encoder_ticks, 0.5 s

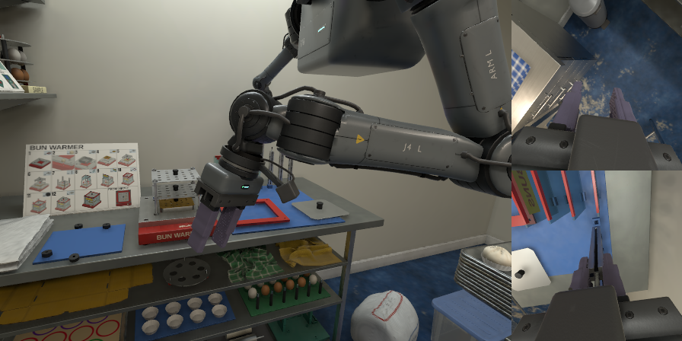R joints 71 106 -116 61 -52 25 38, 68 -820 295, 0 0 -100, 25 -97 0, 19. L joints -33 5 2 137 -34 -82 -10, 296 224 262, 34 0 -94, -68 -69 -25, 42. Torso joints 719. Base. Camera 278 633 482, -12 -96 -25, -99 11 5
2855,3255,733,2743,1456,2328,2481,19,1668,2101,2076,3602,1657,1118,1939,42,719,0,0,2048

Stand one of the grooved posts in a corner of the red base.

2860,3387,778,3013,1450,2185,2559,0,1668,2101,2076,3602,1656,1117,1939,42,719,0,0,2048
